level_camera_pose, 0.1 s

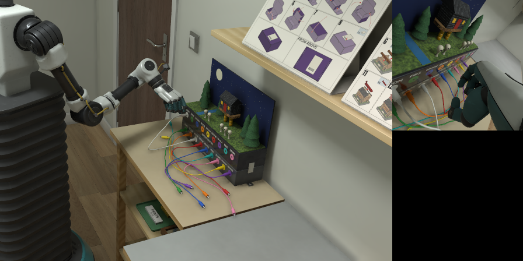R -7 905 1817, 22 98 -3, 80 -20 -57, 11, tips 17 28 106, 18 66 108, 6 43 74, -10 40 66, -21 39 60. Base. Camera 1067, 4 47 88, 100 -8 0
R498726704522598497580480443011t500500500i500500500m500500500r500500500l500500500 B500500500

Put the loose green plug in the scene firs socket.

R498726705522598497580480443012m499500500 B495488500
